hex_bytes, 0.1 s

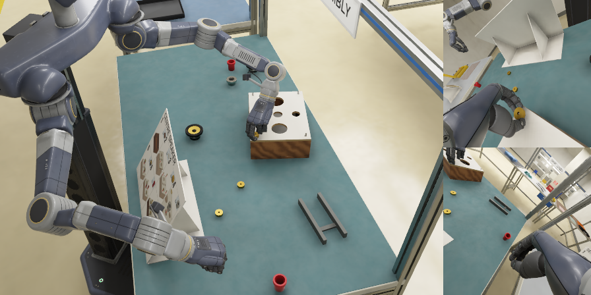R -79 950 574, 0 100 0, 94 0 34, 0, tips 15 43 124, 24 50 125, 6 51 125, -10 41 60, -21 41 55. L 68 1078 1191, 0 100 -1, 54 1 84, 18, tips 14 -30 125, 23 -63 125, 6 -64 126, -10 -42 56, -22 -42 51. Base. Camera 2012, -4 69 72, 100 5 0

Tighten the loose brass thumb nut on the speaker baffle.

800800800800800800FFF80080080080080080080080080080080080080080080080080080080C802A89F76800800800800800800800800800800800800800800800800800800
